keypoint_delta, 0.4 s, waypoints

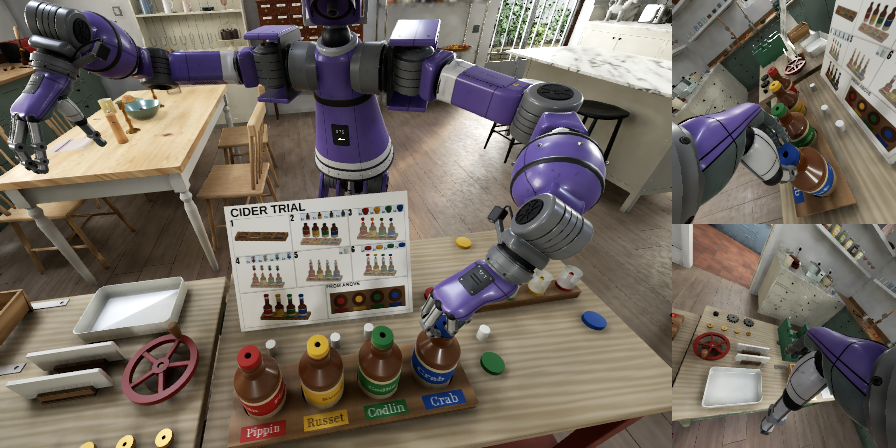R -518 233 537, 0 100 0, -36 0 -93, 96, tips 15 -12 123, 21 106 124, 4 106 125, -13 107 122. L 173 457 295, 0 100 0, 96 0 29, 33, tips 15 -22 124, 24 -71 125, 6 -70 125, -11 -44 56. Base. Camera 643, -2 62 78, 100 4 0

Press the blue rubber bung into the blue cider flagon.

R500500500t500500500 L500486500495500499505500501t500496500i499504500m501504500r501503510
